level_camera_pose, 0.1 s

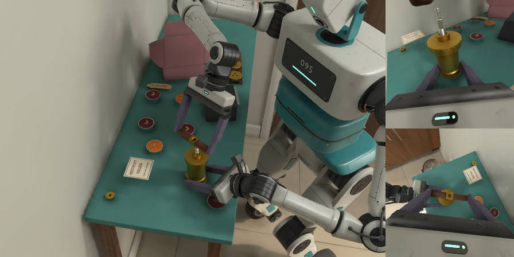R 13 838 774, -29 90 -32, -73 0 68, 115. L 25 1005 770, -67 50 55, 64 0 77, 69. Base. Camera 1025, 1 72 70, 100 -1 0
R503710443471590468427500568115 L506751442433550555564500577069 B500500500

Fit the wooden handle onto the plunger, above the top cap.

R505711443471590469427500568105 L506751442433550555564500577059
